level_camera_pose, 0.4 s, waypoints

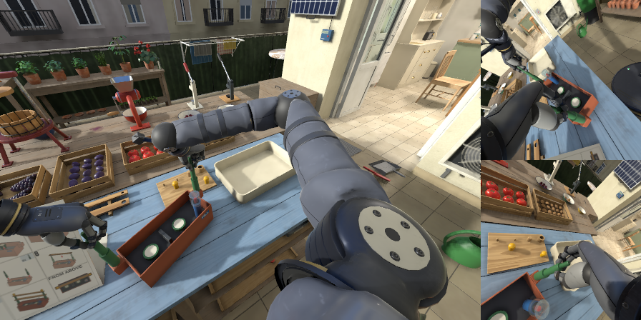R -176 444 483, 0 100 0, 17 0 99, 8, tips 15 41 124, 24 68 125, 6 60 124, -10 43 56, -22 42 51. L -369 442 206, 0 100 0, -85 0 -53, 4, tips 15 -39 124, 23 -51 124, 7 -65 125, -10 -43 56, -22 -42 51. Base. Head -46 40. Camera 683, 0 65 76, 100 0 0
R456611371500600500517500599008t500500500i500500500m500500500r500500500l500500500 L408610302500600500415500447004t500500500i500500500m500500500r500500500l500500500 B500500500 E500500

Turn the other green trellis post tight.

R456611371501600500583499556000t503514495i499493498m500496498r500499501l501499501 L408611302500600500402500522000t498487495i500502499m500510496r500500501l501501501
